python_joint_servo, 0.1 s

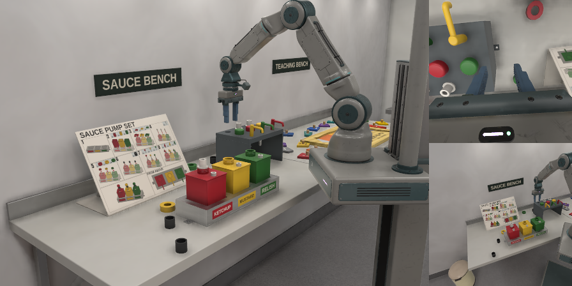R joints 30 27 -9 100 5 53 -1, 462 -307 236, 0 0 -100, 65 76 0, 46. Torso joints 568. Base. Camera 508 1374 564, 1 -97 -25, -100 -1 -1
arm.servo_j([0.526, 0.472, -0.165, 1.754, 0.093, 0.928, -0.021])
arm.gripper.move(0.046)
torso.move(0.568)
base.move(0.000, 0.000, 0.000)

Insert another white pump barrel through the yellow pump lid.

arm.servo_j([0.640, 0.523, -0.142, 1.665, 0.084, 0.960, -0.102])
